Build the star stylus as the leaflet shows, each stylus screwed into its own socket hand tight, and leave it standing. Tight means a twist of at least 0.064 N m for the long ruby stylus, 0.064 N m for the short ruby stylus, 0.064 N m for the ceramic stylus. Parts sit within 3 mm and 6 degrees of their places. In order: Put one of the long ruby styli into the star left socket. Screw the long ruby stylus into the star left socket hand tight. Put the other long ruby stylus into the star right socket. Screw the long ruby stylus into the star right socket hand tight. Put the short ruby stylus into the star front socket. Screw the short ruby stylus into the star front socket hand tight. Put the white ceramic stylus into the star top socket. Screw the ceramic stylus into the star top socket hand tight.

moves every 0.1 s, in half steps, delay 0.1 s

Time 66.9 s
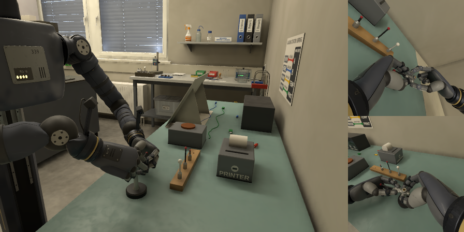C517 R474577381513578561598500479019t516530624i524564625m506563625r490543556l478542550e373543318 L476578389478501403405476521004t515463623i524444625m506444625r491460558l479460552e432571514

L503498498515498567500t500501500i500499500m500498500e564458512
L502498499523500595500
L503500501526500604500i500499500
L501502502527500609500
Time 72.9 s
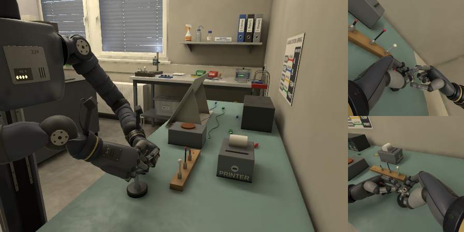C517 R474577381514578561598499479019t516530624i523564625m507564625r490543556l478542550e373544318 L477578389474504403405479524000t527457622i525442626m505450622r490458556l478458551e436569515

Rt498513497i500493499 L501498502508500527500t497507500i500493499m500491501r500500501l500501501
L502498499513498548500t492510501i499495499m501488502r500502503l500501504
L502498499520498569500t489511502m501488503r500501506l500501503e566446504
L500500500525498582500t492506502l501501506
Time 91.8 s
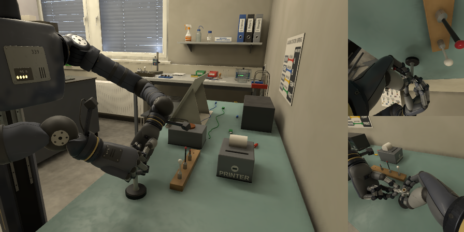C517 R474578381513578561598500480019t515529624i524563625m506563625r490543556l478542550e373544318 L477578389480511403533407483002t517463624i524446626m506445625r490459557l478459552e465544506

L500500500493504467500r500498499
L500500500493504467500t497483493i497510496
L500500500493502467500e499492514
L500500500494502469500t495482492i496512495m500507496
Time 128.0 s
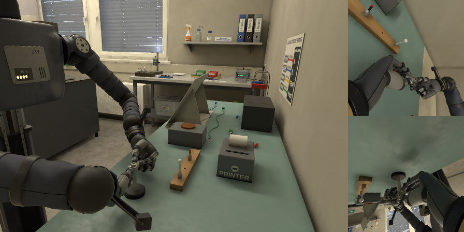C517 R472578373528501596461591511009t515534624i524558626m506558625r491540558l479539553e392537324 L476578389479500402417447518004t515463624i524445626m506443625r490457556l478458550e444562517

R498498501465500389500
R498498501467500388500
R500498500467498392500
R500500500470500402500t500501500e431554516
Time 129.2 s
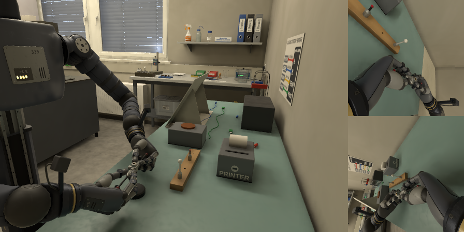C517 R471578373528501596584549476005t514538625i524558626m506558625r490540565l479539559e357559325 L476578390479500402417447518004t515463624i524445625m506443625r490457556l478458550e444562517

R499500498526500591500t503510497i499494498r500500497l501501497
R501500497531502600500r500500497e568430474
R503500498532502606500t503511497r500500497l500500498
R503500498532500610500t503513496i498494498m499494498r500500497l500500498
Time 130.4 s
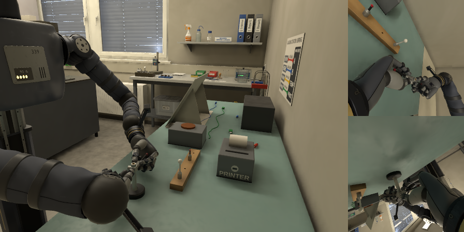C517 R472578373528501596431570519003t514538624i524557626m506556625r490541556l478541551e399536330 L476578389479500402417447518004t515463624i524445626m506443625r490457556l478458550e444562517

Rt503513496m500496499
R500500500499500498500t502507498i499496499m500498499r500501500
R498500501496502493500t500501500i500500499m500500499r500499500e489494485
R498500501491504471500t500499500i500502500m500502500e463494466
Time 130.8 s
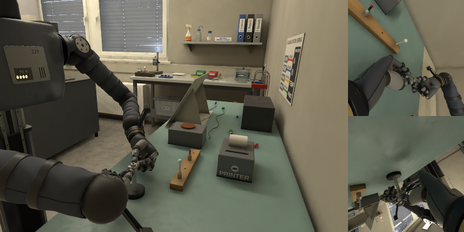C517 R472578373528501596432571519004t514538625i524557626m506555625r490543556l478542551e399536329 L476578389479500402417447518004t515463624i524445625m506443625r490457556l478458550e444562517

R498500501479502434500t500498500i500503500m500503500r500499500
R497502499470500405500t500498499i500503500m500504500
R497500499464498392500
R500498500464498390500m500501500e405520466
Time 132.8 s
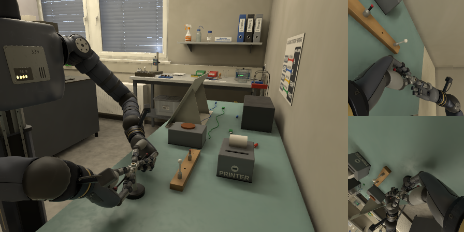C517 R471578373531501595514599494005t514538625i524556626m507558625r490540561l479540555e372539315 L476578389479500402417447518004t515463624i524445626m506443625r490457556l478458550e444562517

R502502499536500610500t503516494m499494497r500501497l500500498
R500500500533500596500i499493497r500501497l500501498e592488549
R500500500525500578500t503514495i499494498m499495498
R500500500514500542500t501506498i499497499m500498499r500499500
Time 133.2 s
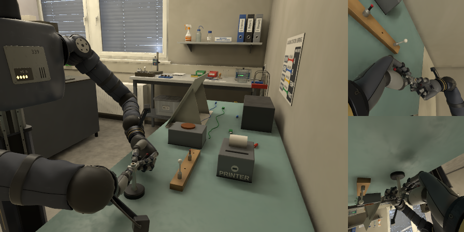C517 R471578373530502595442580517004t515538624i524556626m506558625r490541558l479540552e392535323 L476578389479500402417447518004t515463624i524445626m506443625r490457556l478458550e444563517

R500500500504500507500t500499500i499500500m501501500r500499502l500499501
R497502499488500463500t500497500i499501500m501502500
R497502499475498422500t500497500i500503500m500503500
R498500501467498399500t500498500m500503500
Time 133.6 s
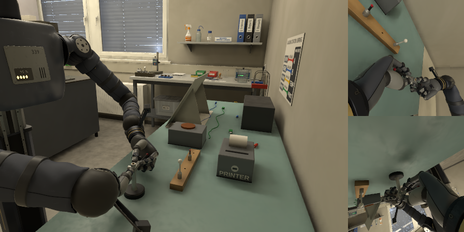C517 R471578373530502595448584515008t515535625i524557626m507559625r490540559l478540553e394535325 L476578389479500402417447518004t515463624i524445626m506443625r490457556l478458550e444562517

R500498500464498390500i500502500m500501500e401512454
R500498500464498387500m500498500
R498498501464498387500m500498500
R498498501466500395500r500500502l501500502
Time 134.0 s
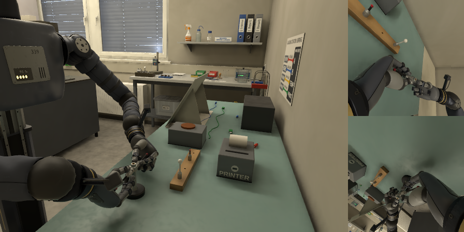C517 R471578373529501596527596490011t515534625i524560626m507560625r490540559l478540553e374538315 L476578389479500402417447518004t515463624i524445626m506443625r490457556l478458550e444562517

R500498500471500406500l501500504
R501500502473500414500t501505500i500494500m500497501r500500506l500499506 Lt500487495
R501500502476500424500t501506500i500498500m500501501
R500500500479502438500t500506499i500499499m500501500l500500503
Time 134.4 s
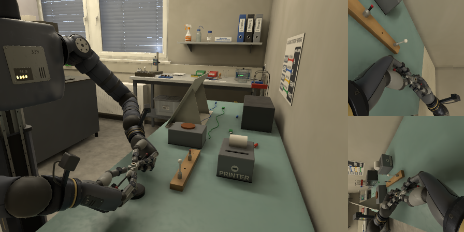C517 R471578374529502596581553475008t515536625i524559626m506558625r490540564l479539558e360552319 L476578390479500402417447518004t515463624i524445625m506443625r490457556l478458550e444562517

Rt500502499i499496498m500498499e484538532
R502500499503502501500t500506498i499492498m500494498l501500499
R502500499512500534500t501511496i498489497m499492497r500500497l501500497
R500500500521500562500t501515495i498490497m499492497
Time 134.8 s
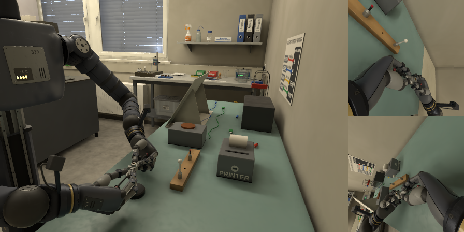C517 R471578374530501595587540472005t515537625i524557626m507558625r490540565l479539559e356560326 L476578390479500402417447518004t515463624i524445625m506443625r490457556l478458550e444563517

R499500498525502578500r500500497l501500497e547408441
R501500497529502589500t503515495i498493498r500500497l500500497
R501500497532502599500
R502502499534502605500r500500497l500500498
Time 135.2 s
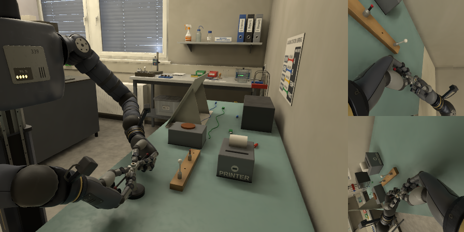C517 R471578374530501595547587485004t514538624i524556626m506557625r491540561l479539555e365543315 L476578389479500402417447518004t515463624i524445626m506443625r490457556l478458550e444562517

R502502499534500609500r500500497l500501498
R502500499536500613500e600470531
R502500499535500608500
R502500499530500591500r499501499l500501498
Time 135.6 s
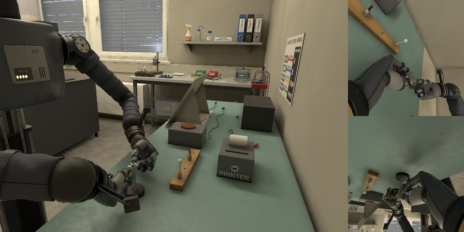C517 R471578373530502595466594509004t514538624i524556626m506557625r491540558l479540553e384535318 L476578389479500402417447518004t515463624i524445626m506443625r490457556l478458550e444562517

R500500500524500567500
R500498500513500536500
R500498500504500511500r500501499l500501499
hold
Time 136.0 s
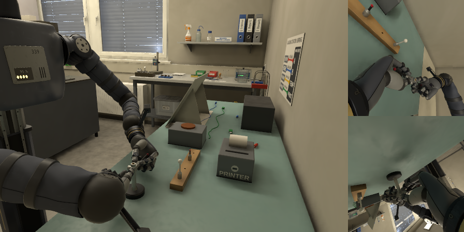C517 R472578373530502595431570520003t514538624i524556626m506557625r490541557l478541551e398535328 L476578389479500402417447518004t515463624i524445626m506443625r490457556l478458550e444562517

hold
R497500502499504494500t501507498i499496499m500497499
R495500503496506481500t500499500i500499500m500499500r500500501l500499500
R494502501483504450500t500499500i500502500m500502500e442496454
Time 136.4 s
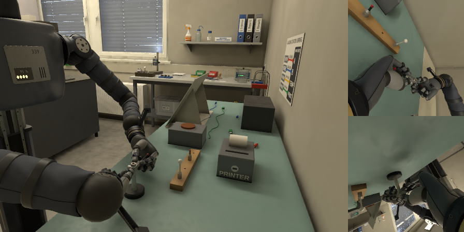C517 R471578374532502595434572521004t514537625i524556626m506557625r490541557l478542551e397535327 L476578390479500402417447518004t515463624i524445626m506443625r490457556l478458550e444562517

R497502499469500416500t500498500i500503500m500503500
R498500501463498397500t500498500i500504500m500504500
R498500501462498391500
R498500501459500390500m500500499e407524477
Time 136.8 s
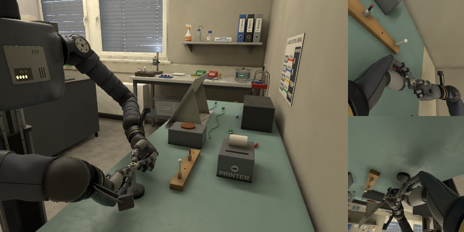C517 R471578374532501595492600502011t515534625i524560626m506560625r490541557l478541551e381535317 L476578389479500402417447518004t515463624i524445626m506443625r490457556l478458550e444562517

R500500500460500392500m500499500r500500502l501499503
R499500498465500400500i500500499r500499504
R499500498470500414500r500499504
R501500502472500422500t500507499i500492499m501495500r500499507l500499507
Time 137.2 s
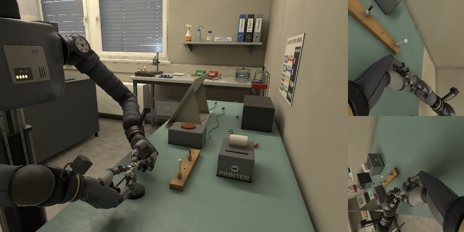C517 R470578374532501595564574478011t515534625i524561626m506560625r490540560l479540553e363544315 L476578389479500402417447518004t515463624i524445626m506443625r490457556l478458550e444562517

R501502502474502430500i500499500m501500500
R500504500480502444500t500506500
R499502498493502474500t500501499i499496499m500498499
R500500500505500509500t501505498i498491498m500494498r500501499l501501499
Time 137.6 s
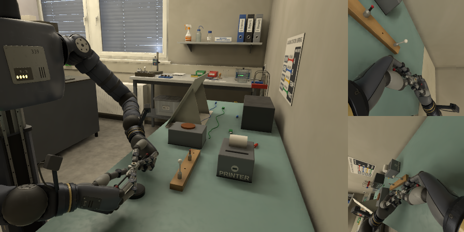C517 R470578374533501594589533469006t515539625i525561626m506559625r490540566l478539560e354560326 L476578390479500402417447518004t515463624i524445626m506443625r490457556l478458550e444562517

R503498501516500541500t501509496i498488497m499492497r500500497l501501497e525434442
R502498499523500562500i498492498m500495498
R499500498526502575500i499494498r500500497l501500497
R499500498531502588500r500500497
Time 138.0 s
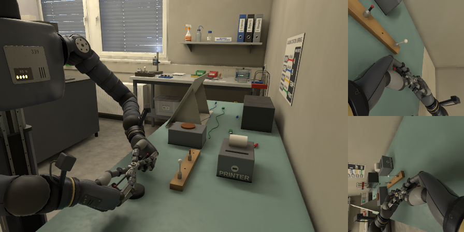C517 R471578374533500595572565475004t514538624i524557626m506557625r490540564l479540557e359550318 L476578390479500402417447518004t515463624i524445626m506443625r490457556l478458550e444562517

R501500497534500598500r500500497l500500498
R502502499538500605500m499495498r500500497l500500498
R502502499538500609500t503512496i498493497r500500497l500500498
R502502499539500611500t503514495m499494497l500501498e595476531
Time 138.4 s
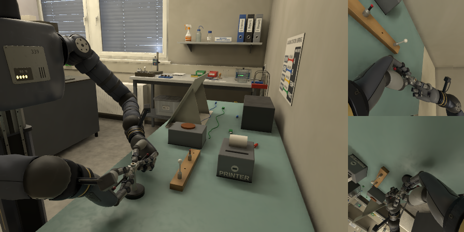C517 R471578374534500594506600497004t514538624i525557626m506556625r490540560l479540554e373537314 L476578389479500402417447518004t515463624i524445626m506443625r490457556l478458550e444562517

R500502500539500607500t503515495m500495498r500501497l500501498
R500500500533500587500m500496498l500501498
R500500500523500562500t502510497i498495499m500497499r500500499
Rt500503499i499498499m500499499r500499501l500500501
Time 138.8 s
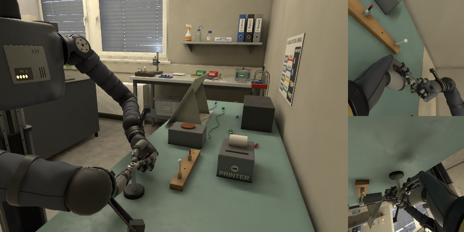C517 R471578374533501594439577520003t515538624i525557626m506556625r490541557l479541552e392534322 L476578389479500402417447518004t515463624i524445626m506443625r490457556l478458550e444562517

R500502500498500492500t500498500i500500499m500501500 Lt501487496i498507497
R498502501481498446500t500497500i500502500m500502500
R498502501468498410500i500502500m500503500e420496446
R497500499462500395500m500502500
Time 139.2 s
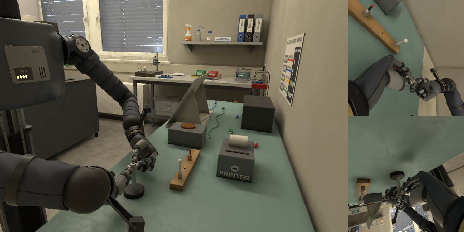C517 R471578374533501594455588515008t515535624i524559626m506557625r491540558l478541553e391534322 L476578389479500402417447518004t515463624i523445625m506443625r490457556l478458550e444562517

R497500499460500392500
R500498500461500389500
R501498502462500391500e421538494
R500500500464500403500r500500502l500499501
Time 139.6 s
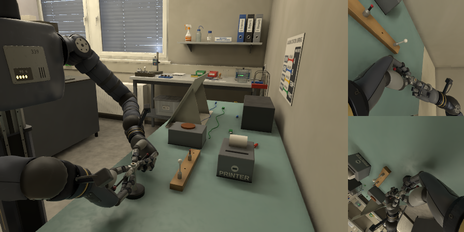C517 R471578374533500595535593487010t515535624i524560626m506558625r491540558l478541553e371538314 L476578389479500402417447518004t515463624i523445625m506443625r490457556l478458550e444562517

R500500500468500415500
R500500500472500422500t500505500i499499500m501497501r499501507l501499506
R500500500474500430500m501501501
R500502500481502446500
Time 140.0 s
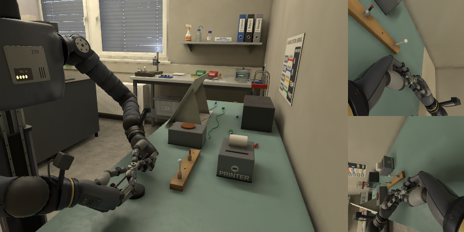C517 R470578374532501595582549472007t515537624i524561626m506558625r490540563l479539557e358551319 L476578390479500402417447518004t515463624i523445625m506443625r490457556l478458550e444562517

R500502500495502478500t500505500r500500502
R500500500505502513500t501504499i499495499m500496499
R501498502516500546500t501508497i499493498m499493498r500500497l500500498
R501500502525500566500t502508496i499492497m499492497
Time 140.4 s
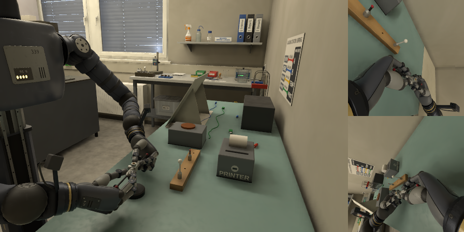C517 R470578374533501594585543470005t514539625i524561626m507558626r490540566l479539559e355558324 L476578390479500402417447518004t515463624i523445625m506443625r490457556l478458550e444562517

R502500499528502578500t502509497l501500497
R501500497532502590500t502509497i499494498m500496498r500500497e562418463
R501500497536500601500t502510497l501500498
R501502497537500608500t502512496i498494498r500500497l500500498
